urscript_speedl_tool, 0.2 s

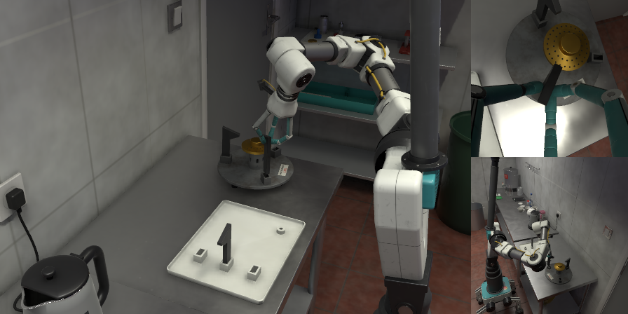R 114 713 1353, -16 90 41, 94 1 35, 5, tips 0 -15 198, 5 4 197, -3 4 197. Base. Camera 897, 1 50 87, 100 -2 0

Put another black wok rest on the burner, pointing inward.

speedl(in_tool([0.002, 0.008, 0.034, -0.05, 0.00, 0.17]), a=5)
rq_move(236)
set_thumb([0.000, 0.000, 0.000])
set_index([0.000, 0.000, 0.000])
set_middle([0.000, 0.000, 0.000])
set_base([0.000, 0.000, 0.00])
